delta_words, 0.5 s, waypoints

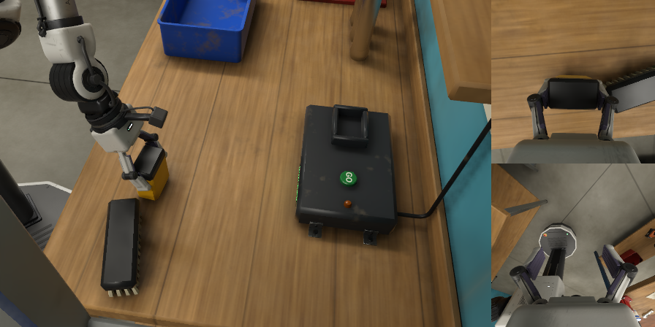R -628 428 101, 0 100 0, -81 0 -59, 96. L -171 670 514, 39 91 -11, -27 0 -96, 67. Camera 726, 1 78 62, 100 -1 0

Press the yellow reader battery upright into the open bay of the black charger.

R right 0 tipaway 0 L right 4 up 43 away 1 tipaway 0 close 10
